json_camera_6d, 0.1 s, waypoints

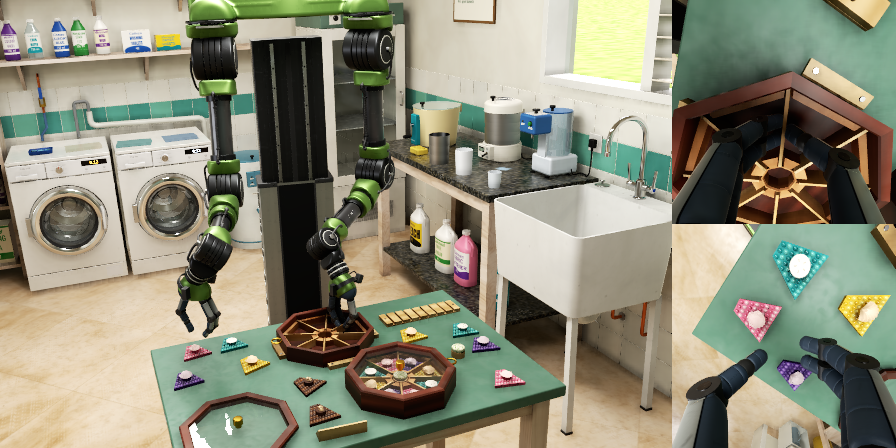R -359 273 1775, 4 94 33, 92 9 -38, 35, tips 0 -27 145, 12 25 147, -12 25 147. L 22 282 1920, 4 94 33, 69 21 -69, 0, tips 0 8 145, 12 -8 146, -12 -8 146. Base. Camera 1747, -4 -94 -33
{"right": {"position": [-0.359, 0.273, 1.775], "rotation": [0.386, -0.323, 0.864, 0.922, 0.090, -0.378], "gripper": 0.035, "thumb": [0.000, -0.027, 0.145], "index": [0.012, 0.025, 0.147], "middle": [-0.012, 0.025, 0.147]}, "left": {"position": [0.022, 0.282, 1.920], "rotation": [0.724, -0.255, 0.641, 0.689, 0.214, -0.692], "gripper": 0.000, "thumb": [0.000, 0.008, 0.145], "index": [0.012, -0.008, 0.146], "middle": [-0.012, -0.008, 0.146]}, "base": [0.000, 0.000, 0.000]}

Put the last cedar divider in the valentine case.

{"right": {"position": [-0.358, 0.273, 1.775], "rotation": [0.388, -0.318, 0.865, 0.921, 0.092, -0.379], "gripper": 0.035, "thumb": [0.000, -0.027, 0.145], "index": [0.012, 0.026, 0.147], "middle": [-0.012, 0.026, 0.147]}, "left": {"position": [0.023, 0.282, 1.920], "rotation": [0.724, -0.253, 0.641, 0.688, 0.209, -0.695], "gripper": 0.000, "thumb": [0.000, 0.009, 0.145], "index": [0.012, -0.008, 0.146], "middle": [-0.012, -0.008, 0.146]}, "base": [0.000, 0.001, 0.000]}
